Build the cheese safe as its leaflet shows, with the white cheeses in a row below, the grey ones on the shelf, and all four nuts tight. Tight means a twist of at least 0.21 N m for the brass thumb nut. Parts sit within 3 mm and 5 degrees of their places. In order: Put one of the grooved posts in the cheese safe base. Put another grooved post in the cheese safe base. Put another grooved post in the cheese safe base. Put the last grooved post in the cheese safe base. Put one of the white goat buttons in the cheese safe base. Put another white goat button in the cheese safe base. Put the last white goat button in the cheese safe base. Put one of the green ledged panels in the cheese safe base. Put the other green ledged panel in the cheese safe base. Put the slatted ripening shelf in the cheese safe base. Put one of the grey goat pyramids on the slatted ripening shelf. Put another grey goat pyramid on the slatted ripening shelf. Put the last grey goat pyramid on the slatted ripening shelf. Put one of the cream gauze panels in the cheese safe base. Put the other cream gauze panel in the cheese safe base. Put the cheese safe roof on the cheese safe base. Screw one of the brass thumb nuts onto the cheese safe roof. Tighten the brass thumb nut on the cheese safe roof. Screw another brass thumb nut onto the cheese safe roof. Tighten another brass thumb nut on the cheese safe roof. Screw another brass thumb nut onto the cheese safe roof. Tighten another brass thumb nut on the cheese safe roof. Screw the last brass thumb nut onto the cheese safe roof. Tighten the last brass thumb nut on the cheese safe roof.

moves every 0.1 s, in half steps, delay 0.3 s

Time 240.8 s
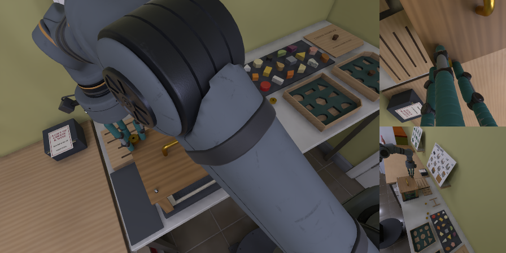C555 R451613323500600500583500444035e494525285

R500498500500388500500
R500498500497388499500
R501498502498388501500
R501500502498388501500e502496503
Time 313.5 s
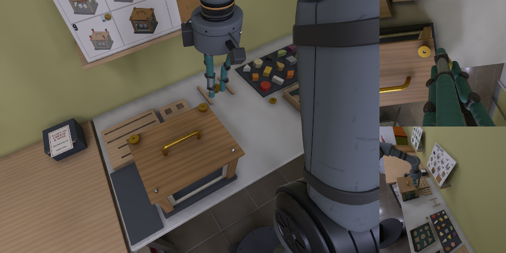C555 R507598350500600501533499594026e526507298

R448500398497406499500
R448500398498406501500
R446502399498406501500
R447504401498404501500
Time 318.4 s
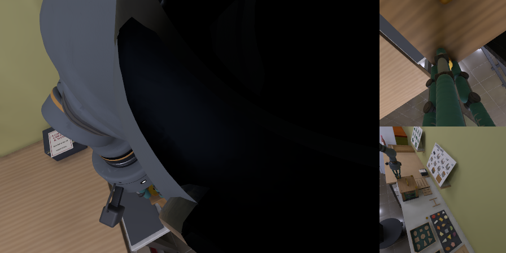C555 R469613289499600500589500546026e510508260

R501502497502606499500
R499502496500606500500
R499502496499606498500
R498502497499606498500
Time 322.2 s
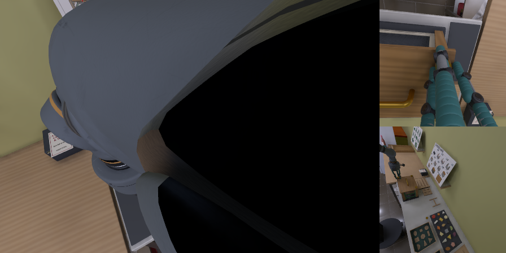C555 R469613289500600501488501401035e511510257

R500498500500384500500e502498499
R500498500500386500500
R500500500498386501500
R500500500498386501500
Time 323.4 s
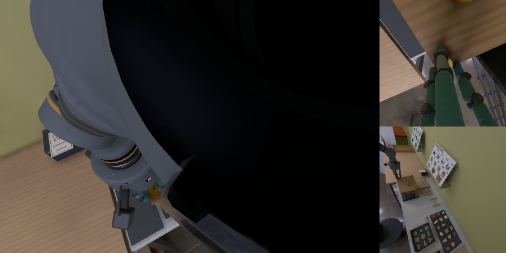C555 R469612288500600500563500578035e510506261

R501500502500386500500
R500500500498386501500
R500500500497386499500
R500500500499384498500
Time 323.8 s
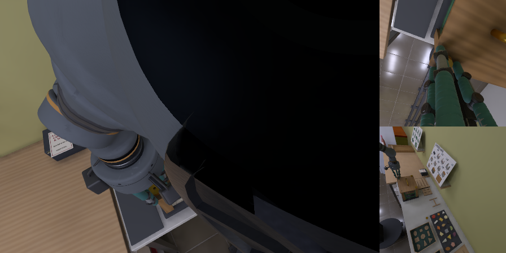C555 R469612288500600500483499598035e511505262

R500500500500384500500e501498504
R500498500498386501500
R502498499498384501500
R501500502500384500500
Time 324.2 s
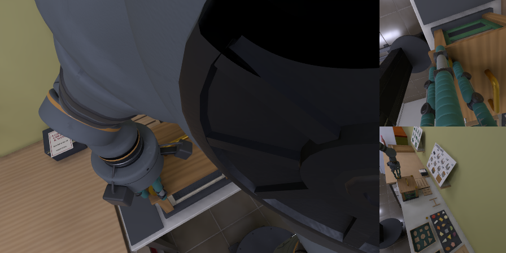C555 R469612289500600500414500551035e511504264

R499500503500396500500
R500500500500438500500
hold
hold
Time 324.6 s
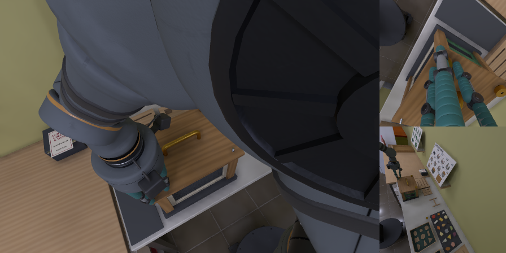C555 R469612289500600500405500468035e511503266

hold
R498500501500506500466
R500500500500516500500
R500500500500534500500
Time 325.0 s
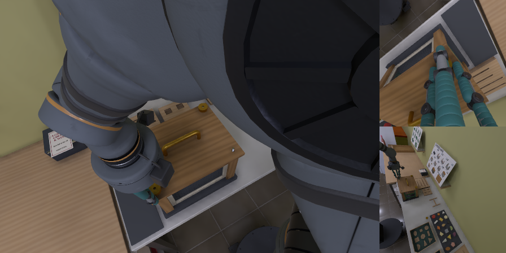C555 R469612288500600501418500443035e512503267

R500500500500554500500e496504491
R502500499500578500500
R501500497500598500500
R501500497500608500500
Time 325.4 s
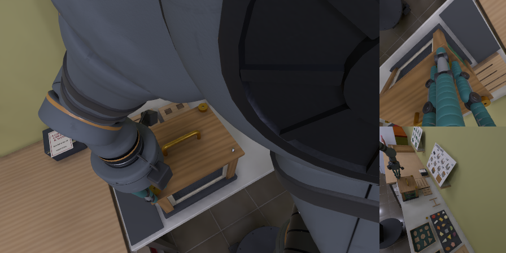C555 R469612289500600501411500454027e512503267

R501500497500610500500
R501500497500608500500
R501500497500610500500
R501500497500610500500e496508486
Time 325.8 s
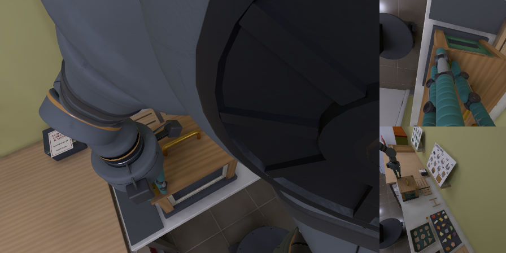C555 R469612289500600500402500520026e511504265

R501500497500610500500
R501500497500610500500
R501500497499608498500
R499500496499608498500
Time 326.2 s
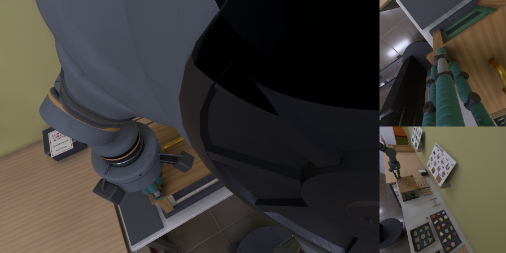C555 R469612289500600500448500585026e511505263

R498500497500610500500
R498500497500610500500
R498500497500608500500
R498500497502606499500
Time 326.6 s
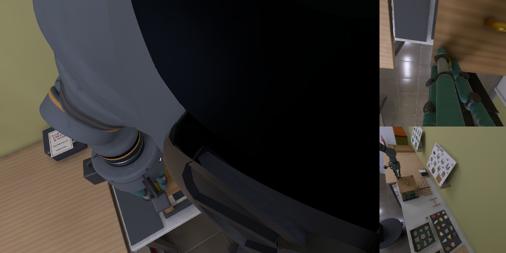C555 R469612289500600500526500597026e510506261

R498500497500606500500
R498500497500606500500e501510490
R498500497500610500500
R498500497500610500500
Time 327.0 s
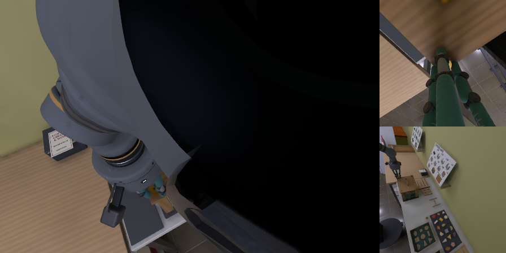C555 R470612289500600500588500547026e510506260

R498500497500610500500
R498500497500608500500
R499500498500608500500
R499500498502610499500
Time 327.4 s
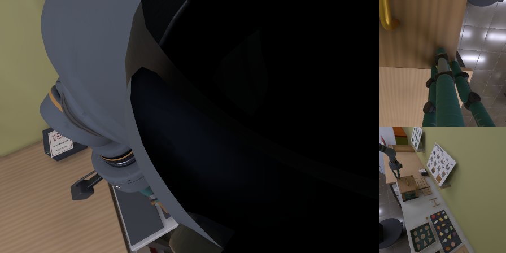C555 R470612289500600500595500469026e511508259

R499500498501610497500
R499500498499608498500
R499500498500610500500
R499500498502610499500e502512489
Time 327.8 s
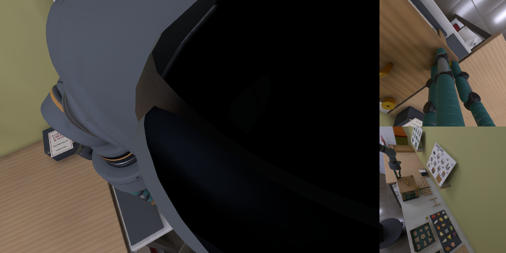C555 R470612289499600500542500409026e511509258

R499500498502602499500
R499500498500564500500
hold
R499500498500504500500
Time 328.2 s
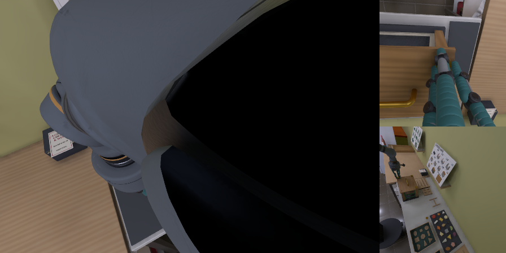C555 R469612289500600500463500407026e511510257

hold
hold
R499500498500498500515
R499500498500498500508
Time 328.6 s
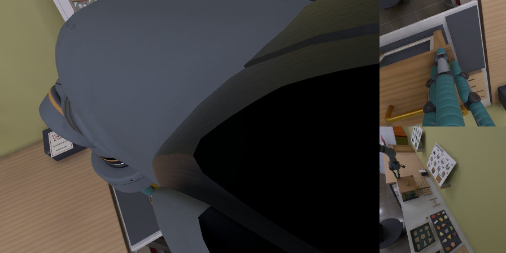C555 R469612289500600500438500421026e511511256

hold
hold
R501500502500492500500
R501500502500454500500
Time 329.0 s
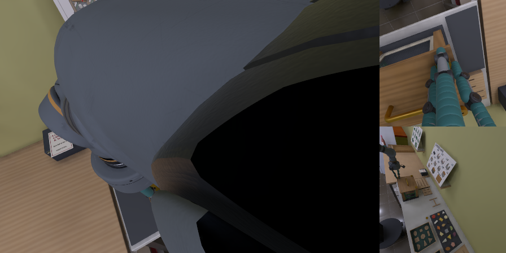C555 R469612288500600500439500421031e511511256

R500500500500410500500
R500500500500390500500
R500500500498386501500
R500500500498386501500
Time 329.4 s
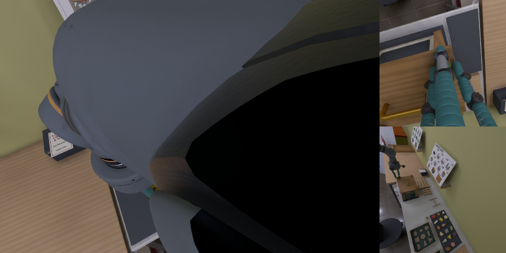C555 R469612289500600500451500413034e511511256

R500500500500384500500
R500500500500386500500
R500500500499386498500
R500500500498386501500
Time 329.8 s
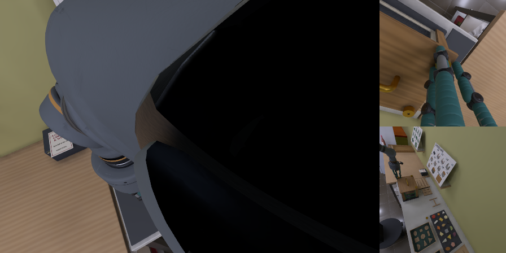C555 R469612288500600500532500405034e511509258

R500500500498386501500
R501500502498384501500
R501498502500384500500
R500500500500386500500
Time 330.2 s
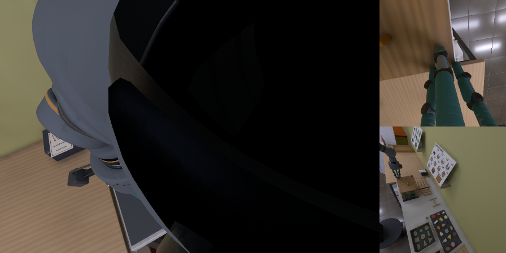C555 R469612288500600500592500461034e510508259

R500500500500386500500
R500500500497388499500
R500500500497390499500
R500500500498388501500
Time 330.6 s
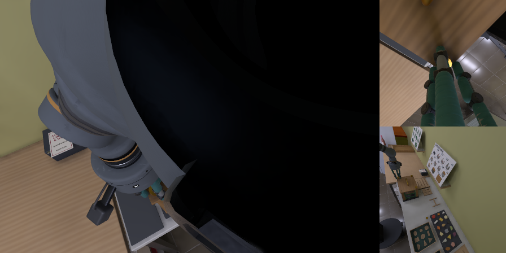C555 R469612288500600501589500545034e511506260

R500500500500386500500
R500500500500386500500
R500500500499386498500
R501500502497386499500e500498507
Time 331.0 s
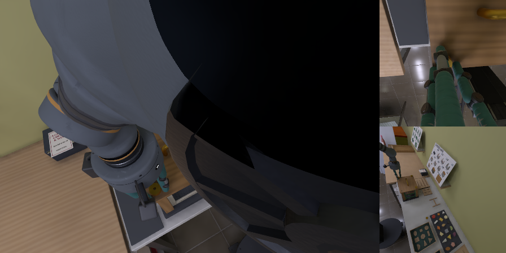C555 R469612288500600500526500596034e511505262

R501500502498384501500
R500500500498386501500
R500500500500386500500
R498500501500386500500
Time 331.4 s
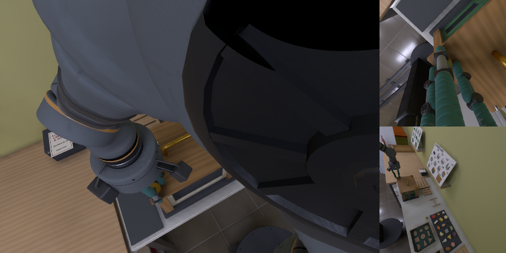C555 R469612289500600500444500583034e511504264

R500500500500386500500
R502500499498384501500
R502500499497394499500e501500509
R501500502499434498500
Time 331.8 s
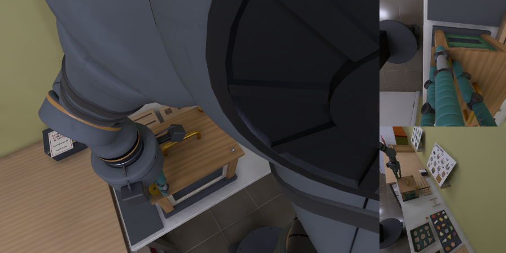C555 R469612289500600501401500513034e511503267

R500500500500476500500
hold
R500500500
R500500500500502500466
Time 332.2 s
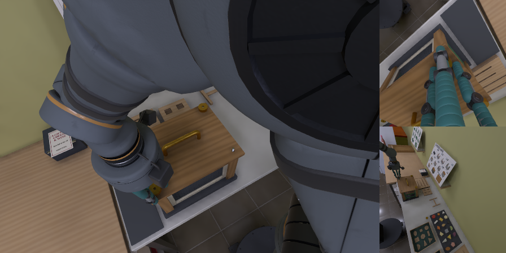C555 R469612289500600500417500445034e512503269

R500500500500508500500
R500500500500516500500
R500500500500532500500
R501500497500552500500
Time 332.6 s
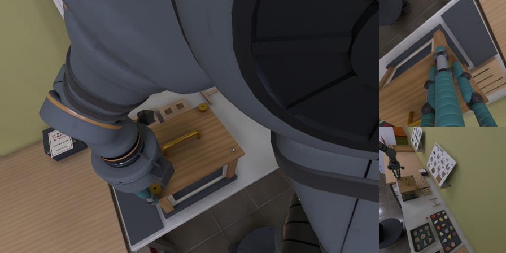C555 R469612289500600500418500443032e512503269

R501500497500578500500
R501500497500600500500
R499500498500610500500
R499500498500610500500
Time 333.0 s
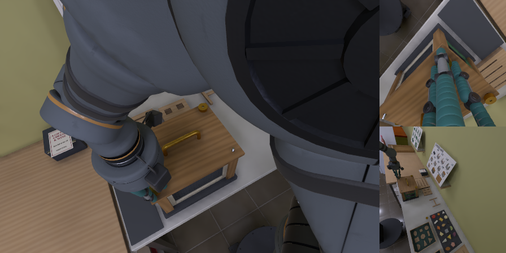C555 R469612289500600500407500464026e512503268

R499500498500608500500
R499500498502608499500
R499500498502610499500
R499500498500610500500e495508484
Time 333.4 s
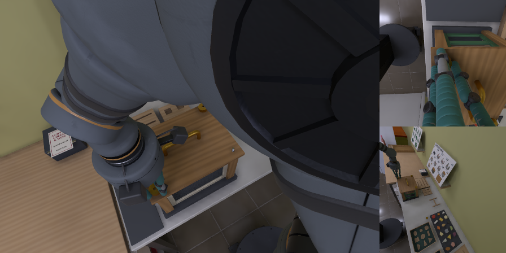C555 R469612289500600500408500540026e511503266

R499500498500608500500
R499500498500608500500
R499500498500610500500
R499500498500610500500
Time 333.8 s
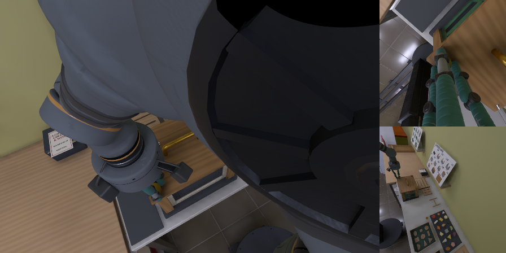C555 R469612289500600500466500594026e511504264

R499500498502608499500
R499500498502608499500
R499500498500608500500
R499500498500606500500
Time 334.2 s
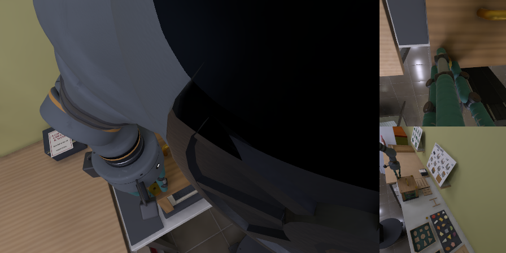C555 R469612289500600500545500589026e510505262

R499500498500606500500
R499500498500608500500
R499500498502610499500
R499500498502610499500e500510488
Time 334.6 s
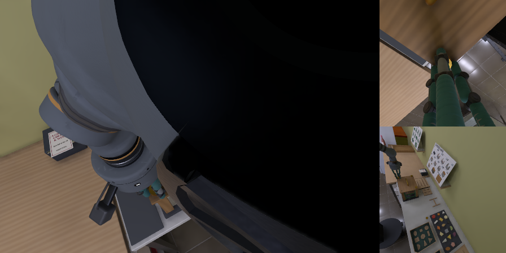C555 R469612289500600500595500530026e510506261

R499500498502608499500
R499500498502608499500
R499500498500608500500
R501500497500610500500
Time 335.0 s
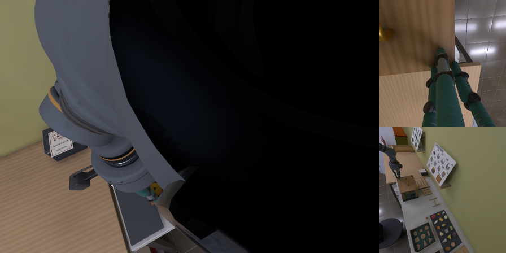C555 R469612289500600500587500451026e510507259

R501500497500610500500
R501500497500608500500
R501500497502608499500
R499500496502602499500
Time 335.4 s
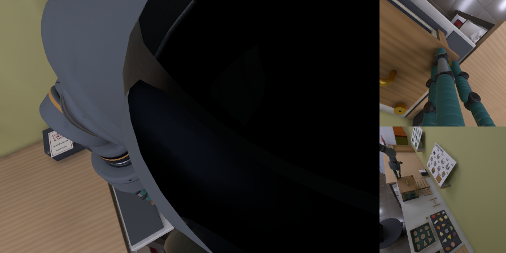C555 R469612289500600500525500403026e510508258

R499500496500564500500
R498500497499524498500
hold
hold
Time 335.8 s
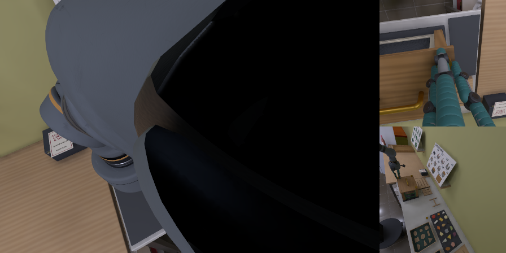C555 R469612289500600501449500414026e511509258

R499500496498500501514
R499500496498500501509
hold
R499500496500498500500
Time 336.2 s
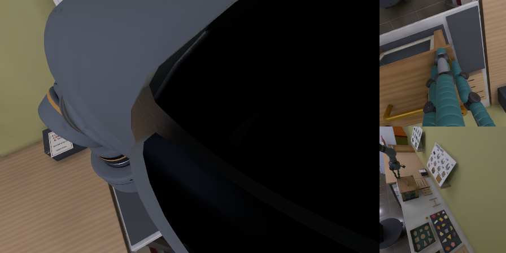C555 R469612289500600500440501420026e510510258

hold
hold
hold
hold
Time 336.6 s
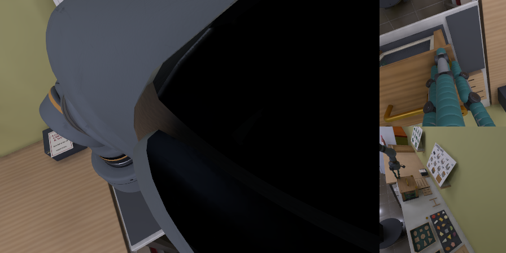C555 R469612289500600501439500420026e511509258

R499500503500492500500
R498500501500452500500
R500500500498410501500e501500502
R501500502498390501500
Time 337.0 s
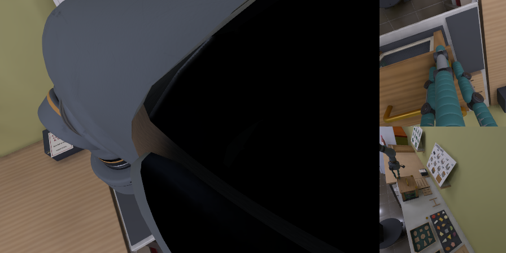C555 R469612288500600500440500420035e511509257

R501500502500386500500
R500500500500384500500
R500502500500384500500
R500500500498386501500
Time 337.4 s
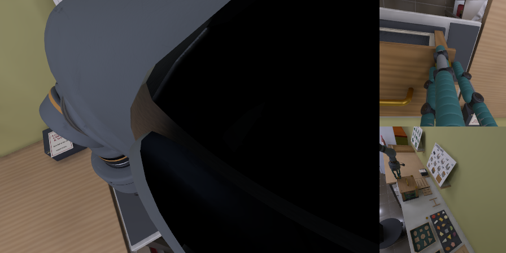C555 R469612288500600500491500400035e511509258

R500498500498386501500
R500500500500386500500
R500500500500384500500e499498503
R500500500497384499500
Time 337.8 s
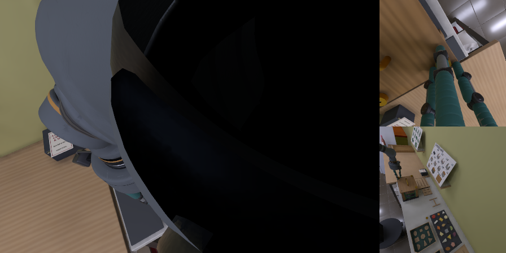C555 R469613288500600500570500428035e510508259

R500500500498386501500
R501500502498386501500
R501500502500386500500
R500500500500388500500
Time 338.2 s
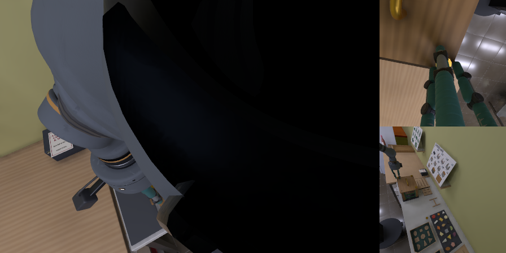C555 R469612288500600500600500506035e510507260

R500500500500390500500e498498504
R500500500497388499500
R500500500497386499500
R500500500500386500500
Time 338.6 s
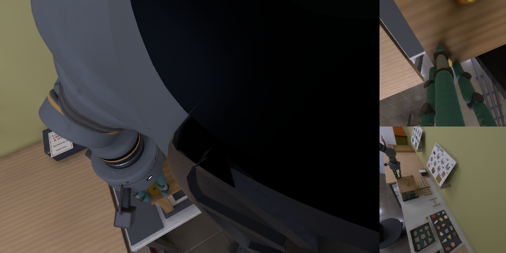C555 R469612289500600501562500579035e511505262

R500500500500384500500
R502500499498384501500
R500500500498386501500
R501500502500386500500e500500507
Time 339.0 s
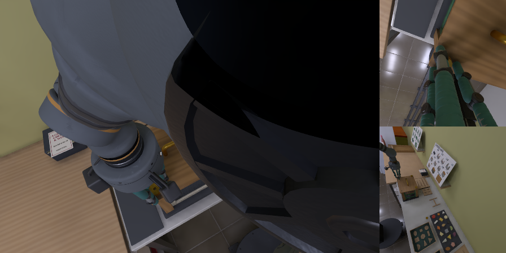C555 R469612289500600500482500598035e511504263

R501500502499386498500
R499500498499386498500
R500500500498384501500
R501500502498384501500
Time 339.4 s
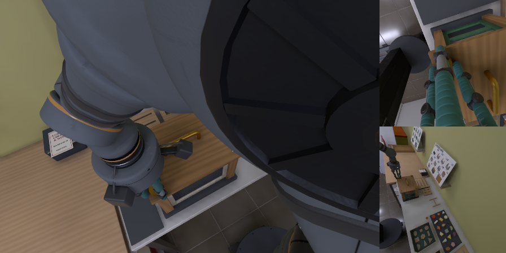C555 R469612289500600501413499550035e511503265

R501500502498394501500
R500500500500434500500
R499500498500476500500
hold
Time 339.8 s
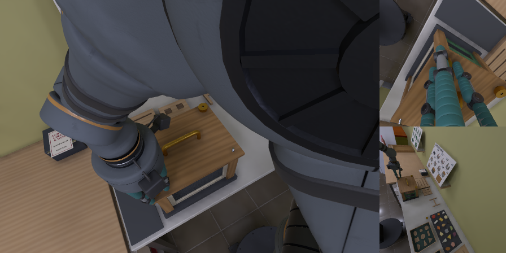C555 R469612289500600500406500467035e512503268

hold
R501500502500508500465
R499500503500516500500e497502492
R500500500500534500500
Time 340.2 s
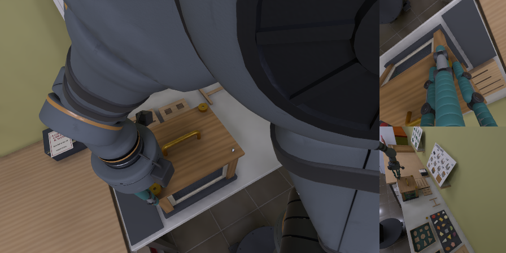C555 R469612288500600500420500440035e512502269

R501500497500554500500
R500500500500578500500
R500500500500598500500
R500500500502606499500
